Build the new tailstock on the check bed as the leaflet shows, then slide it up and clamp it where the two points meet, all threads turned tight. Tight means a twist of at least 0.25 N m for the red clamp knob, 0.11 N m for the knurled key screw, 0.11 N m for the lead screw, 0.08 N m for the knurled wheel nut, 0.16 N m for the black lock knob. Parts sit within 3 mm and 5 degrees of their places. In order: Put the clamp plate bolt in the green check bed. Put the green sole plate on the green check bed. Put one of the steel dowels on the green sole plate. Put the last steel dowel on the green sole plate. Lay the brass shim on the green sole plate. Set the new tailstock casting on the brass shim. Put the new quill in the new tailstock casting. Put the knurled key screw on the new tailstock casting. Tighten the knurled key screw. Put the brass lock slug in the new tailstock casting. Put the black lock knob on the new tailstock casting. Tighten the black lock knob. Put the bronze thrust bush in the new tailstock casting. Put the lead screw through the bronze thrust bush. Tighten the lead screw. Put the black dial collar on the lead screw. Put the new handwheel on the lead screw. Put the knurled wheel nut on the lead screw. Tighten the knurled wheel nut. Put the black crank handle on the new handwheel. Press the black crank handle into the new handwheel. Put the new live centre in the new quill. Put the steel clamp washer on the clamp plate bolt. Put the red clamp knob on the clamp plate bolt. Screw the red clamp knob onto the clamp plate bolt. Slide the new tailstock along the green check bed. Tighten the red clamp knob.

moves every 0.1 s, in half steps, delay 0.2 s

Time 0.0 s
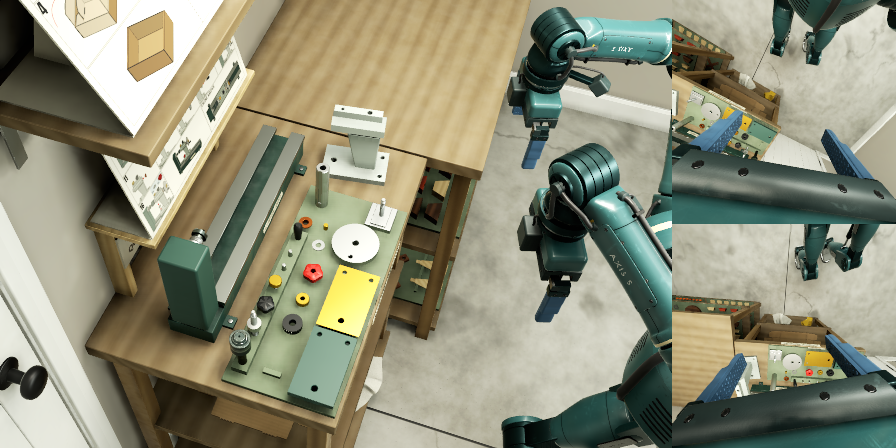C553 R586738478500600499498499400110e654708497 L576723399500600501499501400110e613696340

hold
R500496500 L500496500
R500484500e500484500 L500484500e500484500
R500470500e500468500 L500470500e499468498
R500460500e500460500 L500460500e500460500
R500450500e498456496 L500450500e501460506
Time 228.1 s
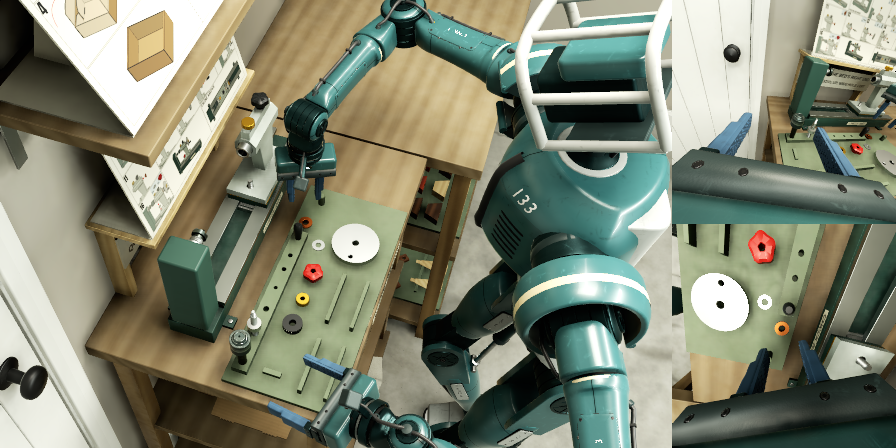C553 R496810498500600501401500484041e542743558 L492782389420527553555499583086e592747313

R501528497
hold
hold
hold
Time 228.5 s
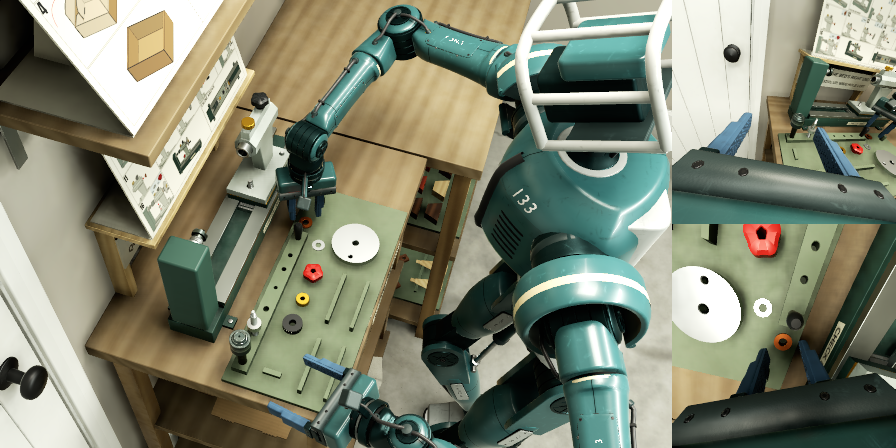C553 R496820497500600500402500480041e542749556 L492782389420527553555499583086e592747313

R501506502
R501514502502500499500
R501518502
R500518500
R502518499e499502498
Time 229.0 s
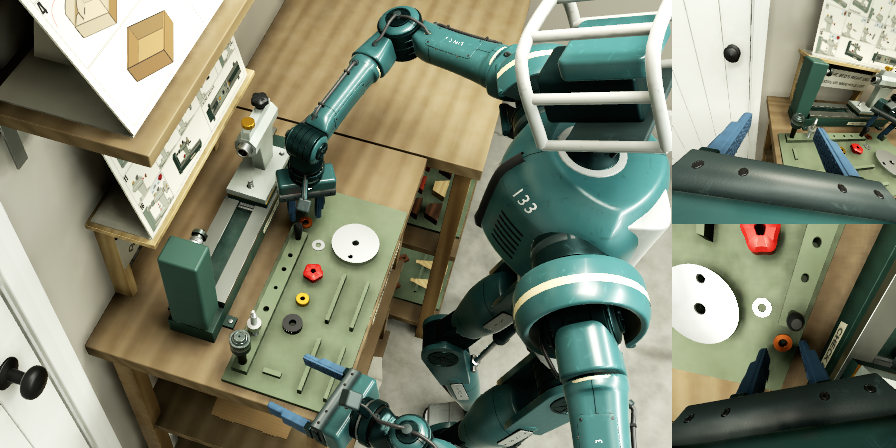C553 R496822498500600501402500480041e542750556 L492782389420527553555499583086e592747313

R502516499e499502498
R500508500e499502498
hold
hold
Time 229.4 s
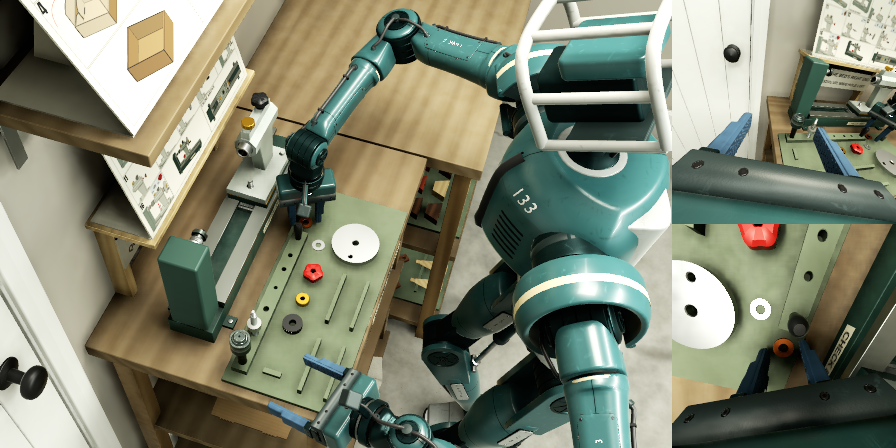C553 R497825498500600501402500480041e541751555 L492782389420527553555499583086e592747313

hold
R500500500500500500481
hold
hold
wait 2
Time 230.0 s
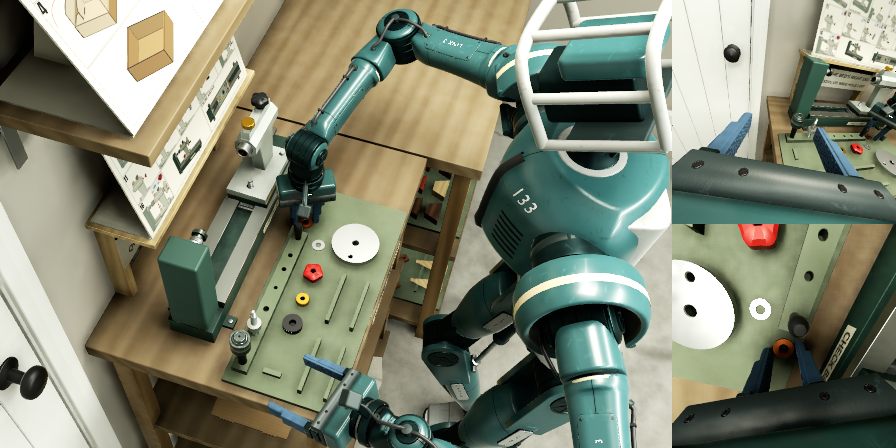C553 R497825498500600501402500480027e541751555 L492782389420527553555499583086e592747313

hold
R500500500500500500495
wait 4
R500490500
R500474500498500501500
R501458502491494504500
R503448507482486508500
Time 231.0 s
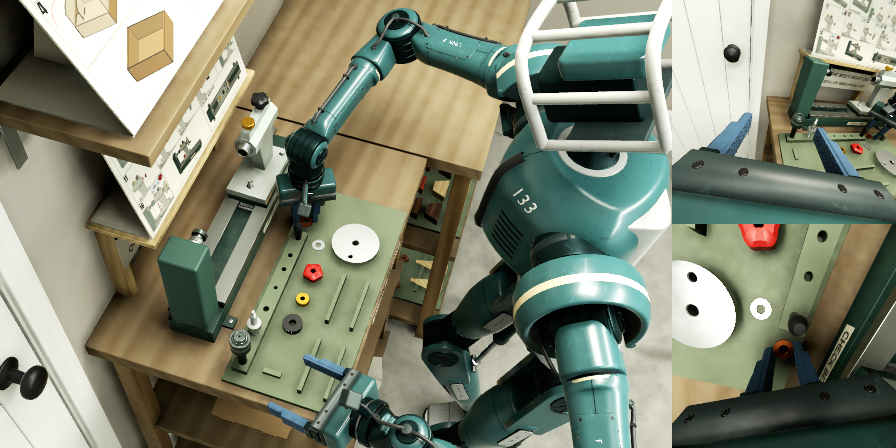C553 R496824498500600501402500480026e541750555 L492782389420527553555499583086e592747313

R506442519470478516500
R509438531459470521500
R512444543456468524500
R511450550455468527500
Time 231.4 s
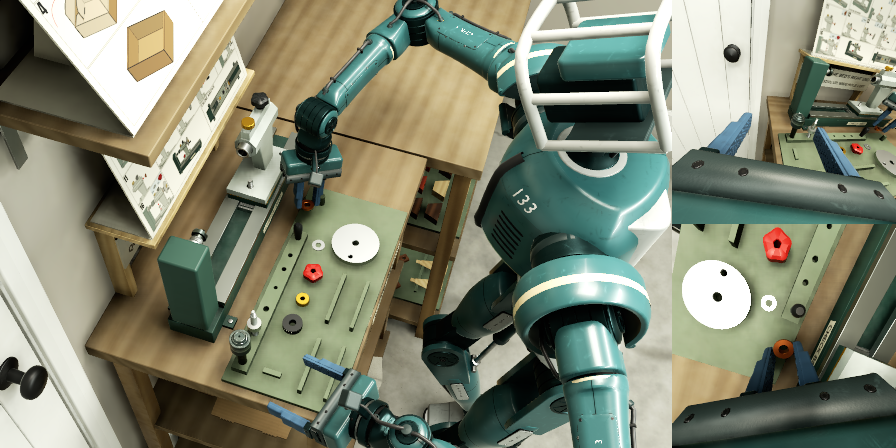C553 R497812501492598482406487469026e549747564 L492782389420527554555499583086e592747313

R506452557457470530500
R499454562458470534500
R495458562459472536500
R488460562460476538500
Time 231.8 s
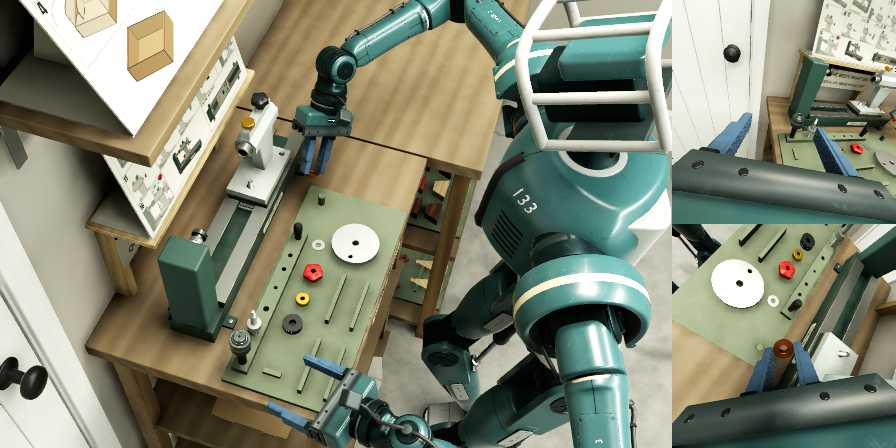C553 R499800512480583448421455458026e572743577 L492782389420526554555499583086e592747313

R479460560462478541500
R470458555461480546500
R462458548462482548500
R454458538462486548500
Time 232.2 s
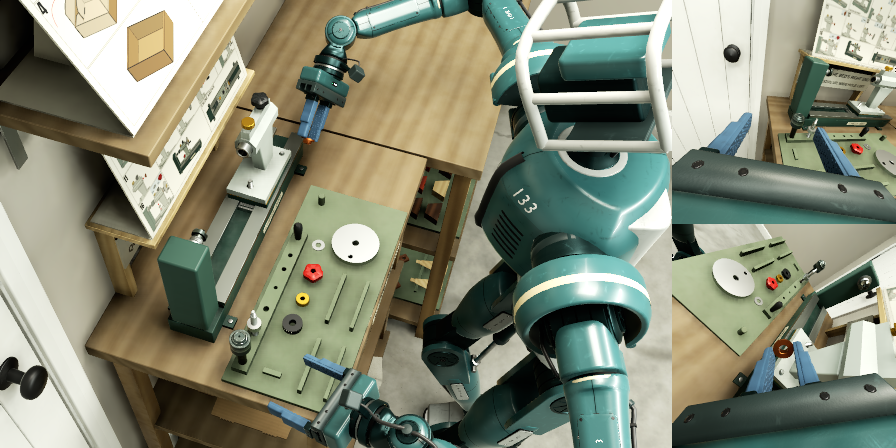C553 R496792526471555422447423465026e584741580 L492782389420526553555499583086e592747313

R444456527462488548500e453558477
R438456519465492549500e445578465
R448468510471496539500e451570463
R462478504479498527500e459548468
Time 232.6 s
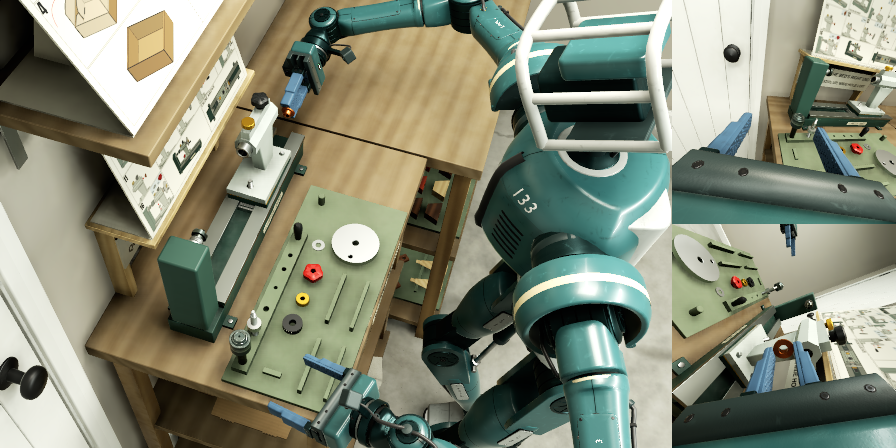C553 R485782534466519408482402487026e577750577 L492782389420527553555499583086e592747313

R478486501489498514500
R493496499
hold
hold
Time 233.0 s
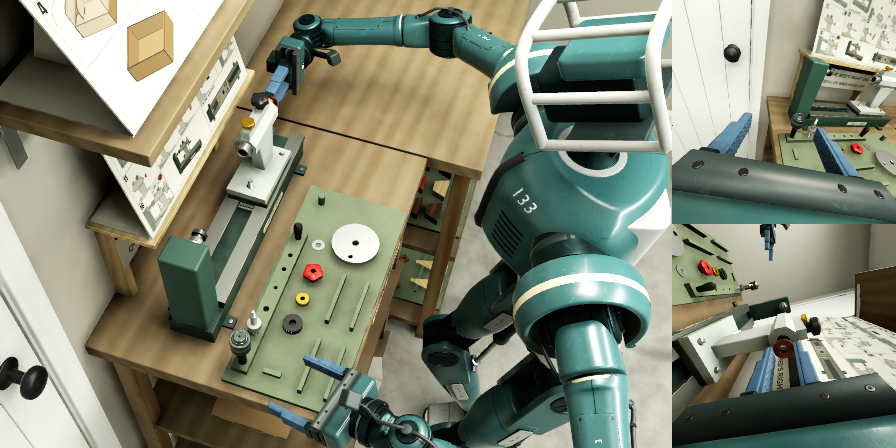C553 R478778535466500406499400500026e568761570 L492782389420527553555499583086e592747313

hold
R500500496
R498500490
R497500488
R497500488
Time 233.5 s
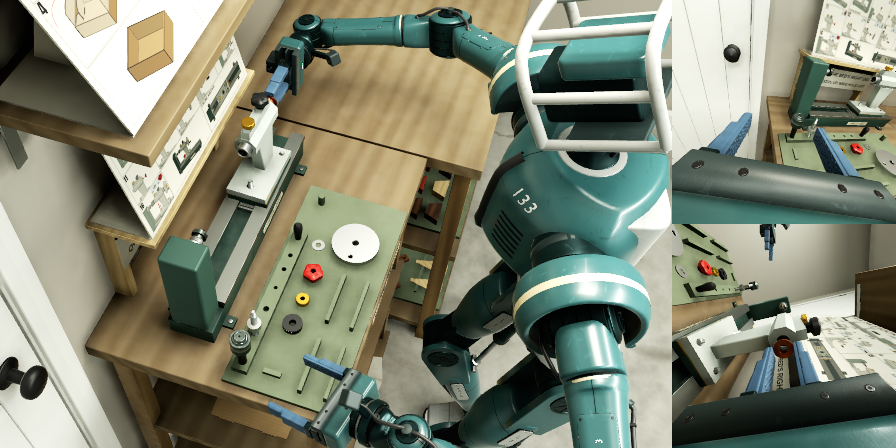C553 R478778535466500406499400500026e568761570 L492782389420527553555499583086e592747313

R498500490
R498500490e498510496
R497500488500498500500e495512494
R496500486e498508495
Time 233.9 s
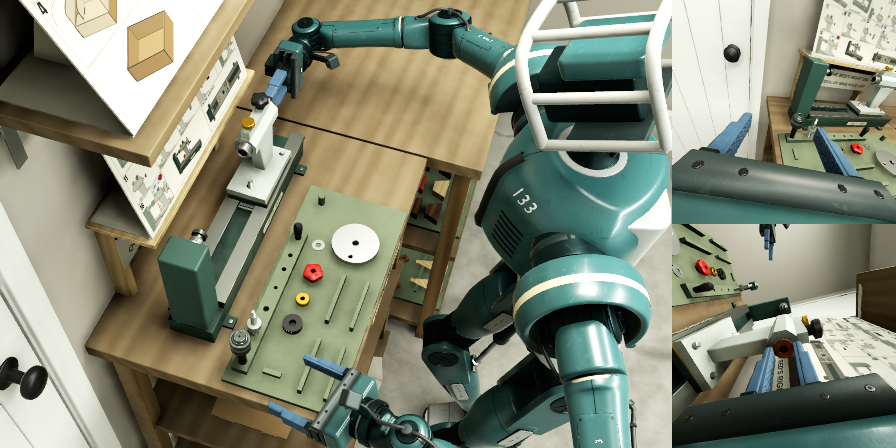C553 R477778532466500406499400500026e568761570 L492782389420527553555499583086e592747313

R496500491
hold
hold
R500500496500500500511
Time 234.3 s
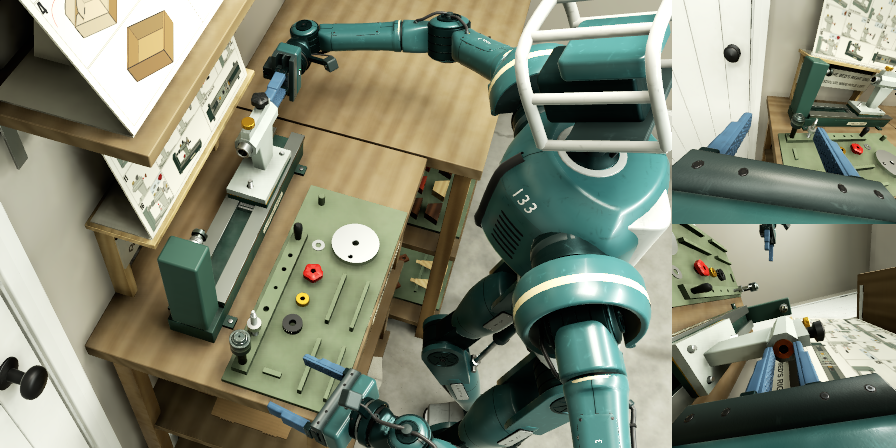C553 R477778530467500406499400500026e567763569 L492782389420527553555499583086e592747313

hold
hold
hold
hold
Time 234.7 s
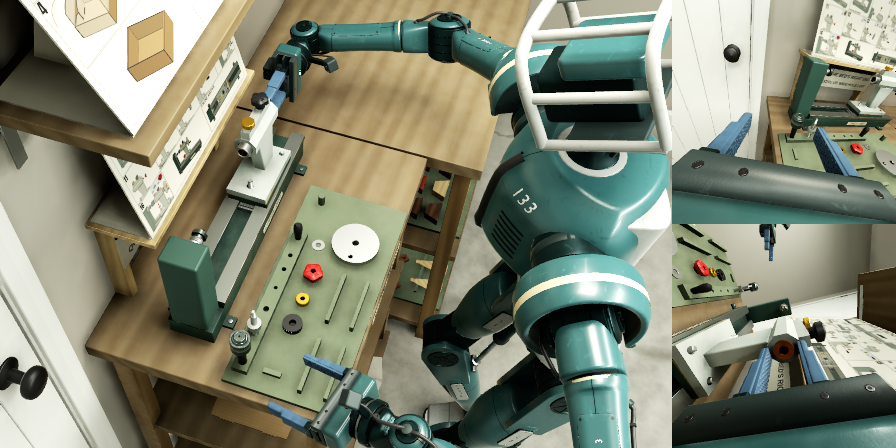C553 R477778530467500406499400500037e568763569 L492782389420527553555499583086e592747313

hold
R502500510
R508502523500500496540e504504500
R514510531503502477540e512504503
R517520532504504455540e516504506
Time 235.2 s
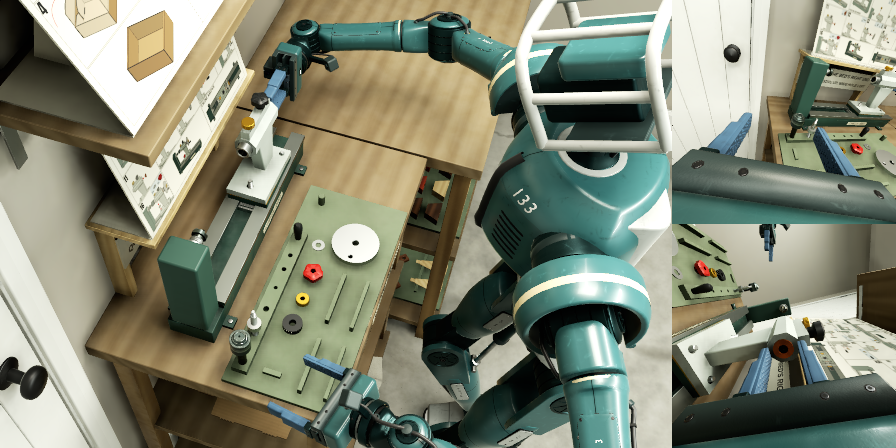C553 R477778531467500406499400500037e568763569 L492782389420527553555499583086e592747313

R515528528504506439540e515504504
R513536518504508430538e511500504
R510540509504512426500e508490507
R506542504504516426500e504482509
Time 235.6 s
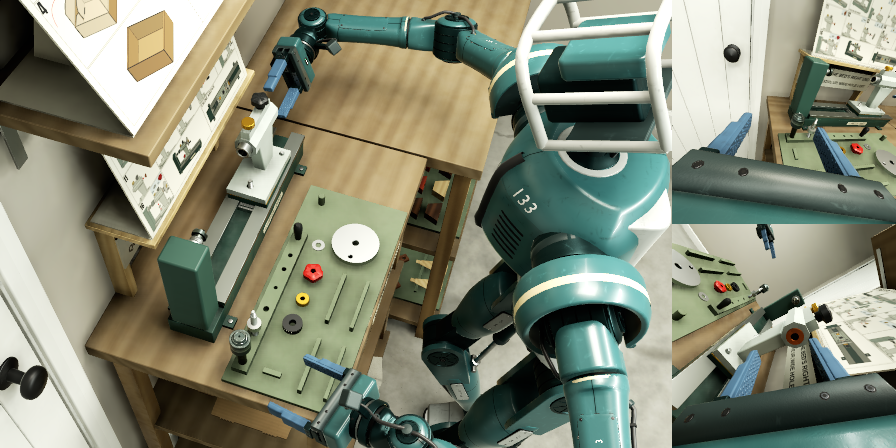C553 R480783538467515407462407498072e571764570 L492782389420527553555499583086e592747313

R503544501506520430500
R499548498506524430500
R495552498506528430500
R494556496507532431500
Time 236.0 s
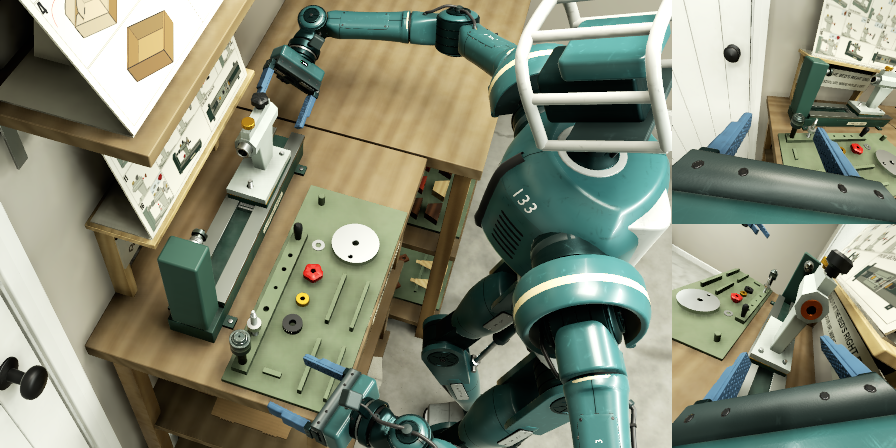C553 R482793538469537412419441504097e572761572 L492782389420527553555499583086e592747313

R490564491510534434500
R487566486510534439500
R486550478504524461500
R486528469502512484500
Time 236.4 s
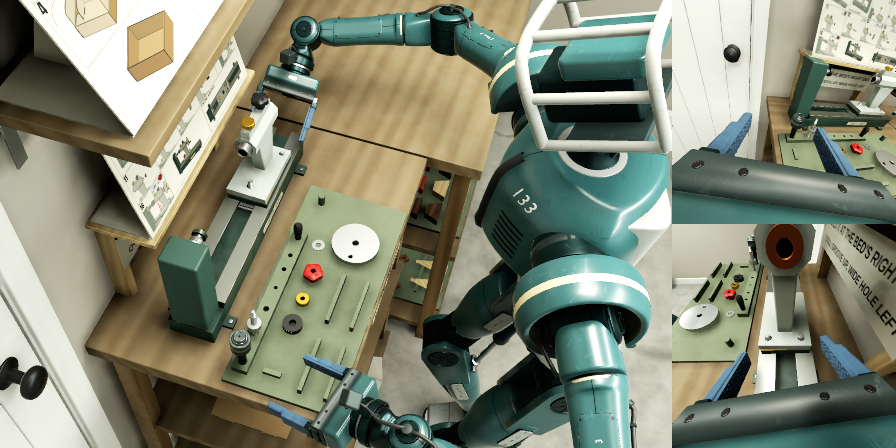C553 R480806537474557422404488524097e568760571 L492782389420527553555499583086e592747313

R490514472502504495500
R495508478501500497460
R497504488500500500460
R498502496500500500460
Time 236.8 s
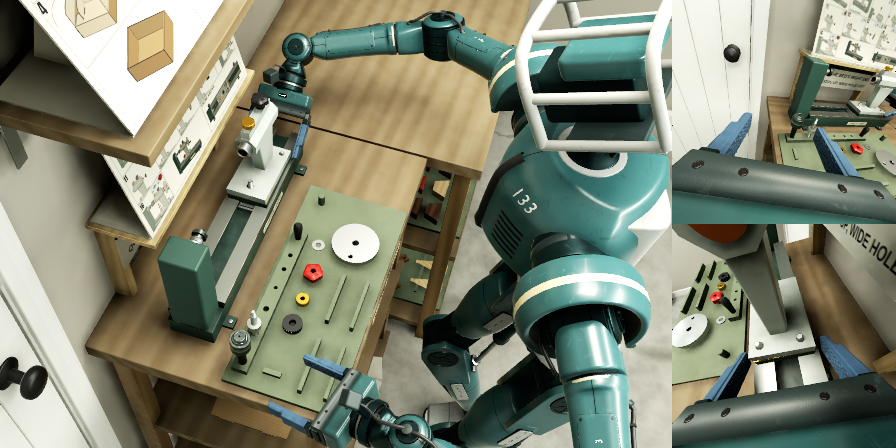C553 R477812531476562426405501532097e565761569 L492782389420527553555499583086e592747313

R500500500500500500460
R498500501500500500490
R498500501500500500490
R498500501500500500490
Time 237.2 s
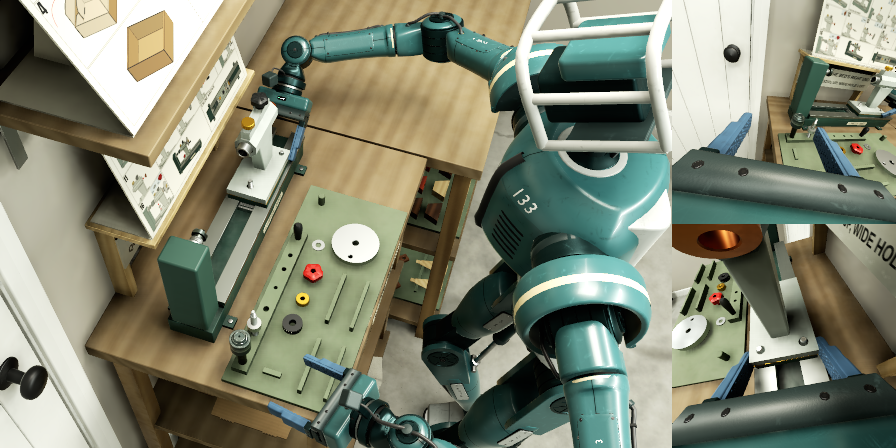C553 R477812530476562426405501531084e564762568 L492782389420527553555499583086e592747313

hold
hold
hold
hold
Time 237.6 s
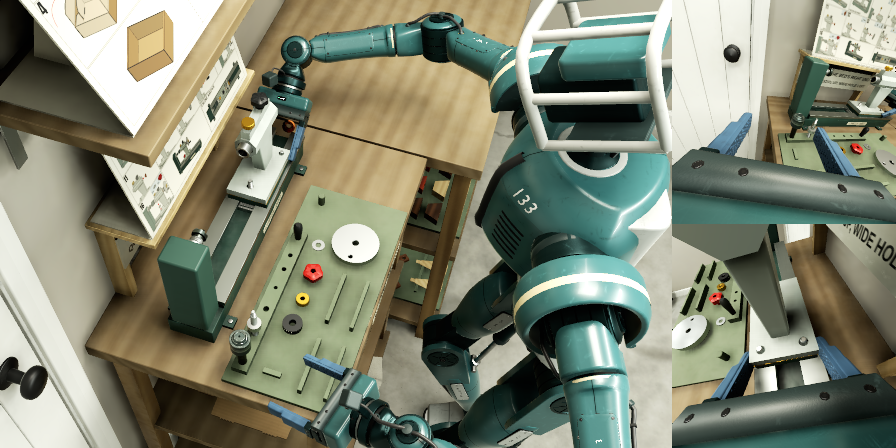C553 R477812530476562426405501531084e564762568 L492782389420527553555499583086e592747313

hold
hold
hold
R498500501500500500511
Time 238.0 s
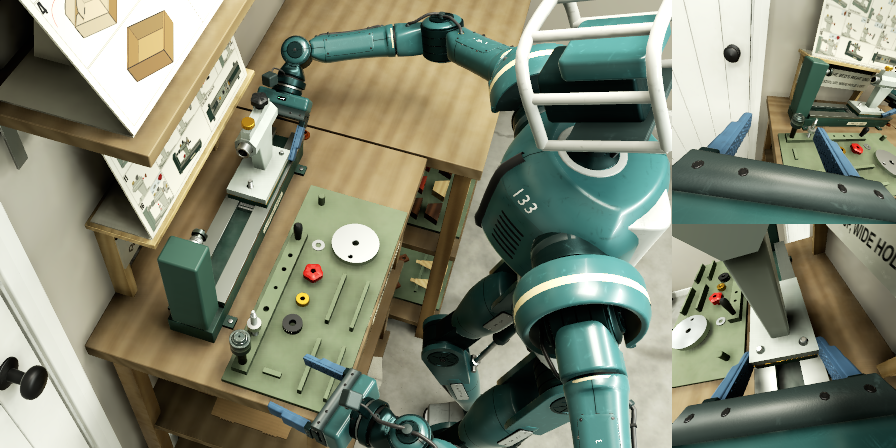C553 R477812530476562426405501531084e564762568 L492782389420527553555499583086e592747313

hold
hold
hold
R502498505
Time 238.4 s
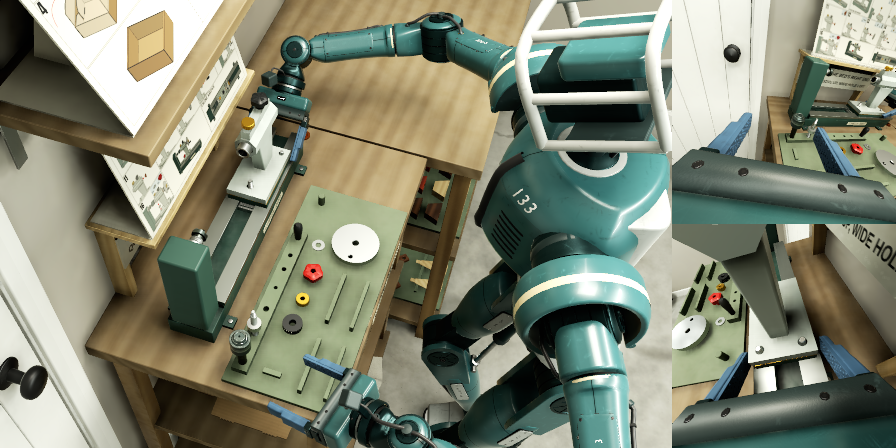C553 R477812530476562426405501531095e564762568 L492782389420527553555499583086e592747313

R507492515
R510488526
R514484536498500501500
R516484541503498503460
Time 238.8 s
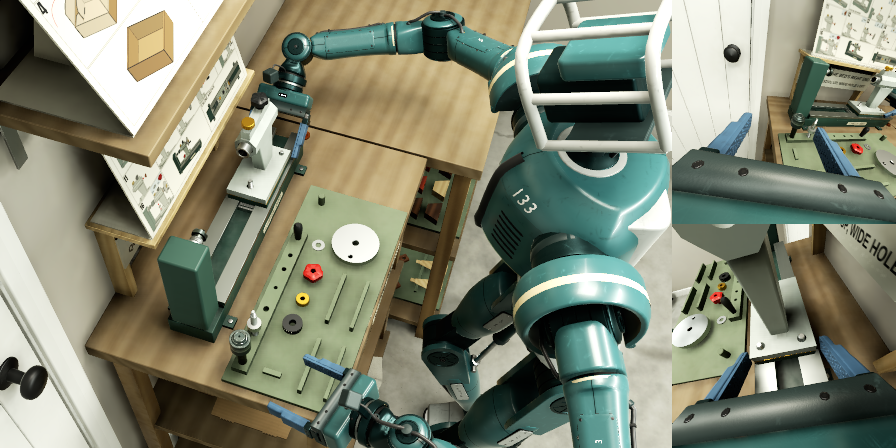C553 R478811532476562426405501531095e564761569 L492782389420527553555499583086e592747313

R517486543514490507460e513476514
R519490542525482511460e508472514
R520492544533478514460
R520496544538472516466
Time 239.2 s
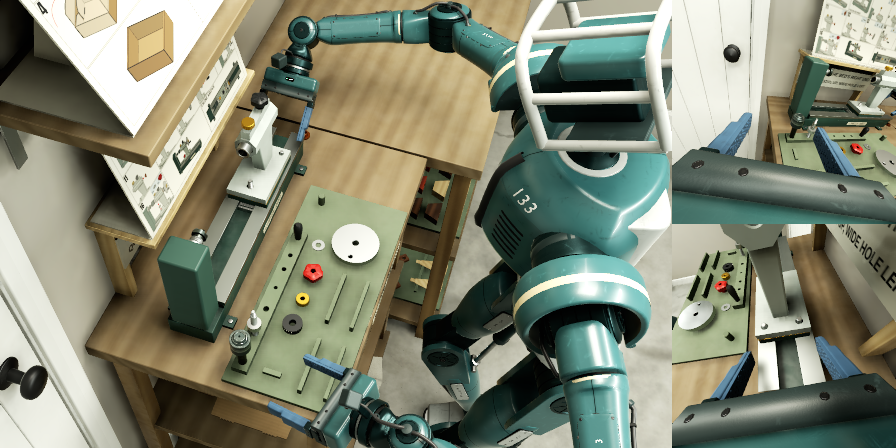C553 R481808542477566429404495526081e567758571 L492782389420527553555499583086e592747313

R521500541544464515500
R519504538548458514500
R517506534549454511500
R518508529547454507500
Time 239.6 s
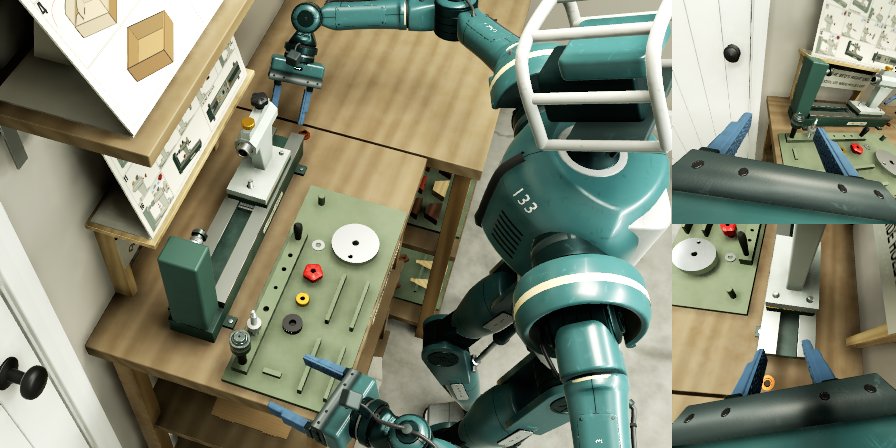C553 R486807551483583447402479498045e570752574 L492782389420527553555499583086e592747313

R519514527546452506500
R520520526545450502500
R521528523540452497500
R522534519534458493500
